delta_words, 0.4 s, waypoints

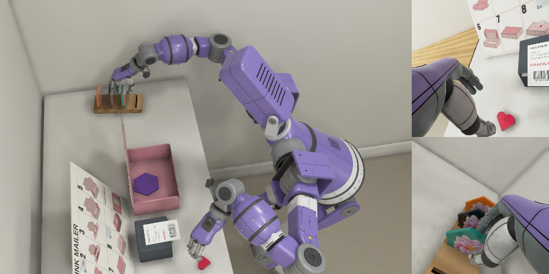R -330 1476 1498, -7 100 0, -100 -7 -3, 32, tips 15 23 124, 21 71 125, 4 71 125, -13 71 121. L 1 1427 774, 1 100 1, 68 -2 73, 62, tips 15 -9 124, 21 -85 125, 4 -85 125, -13 -86 122. Base. Camera 1559, 1 76 65, 100 -1 0

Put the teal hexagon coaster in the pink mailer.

R right 0 close 6t500500500i500499501m500498499r500499500 L right 0 open 1t500500500i500499500m500500500r500500500
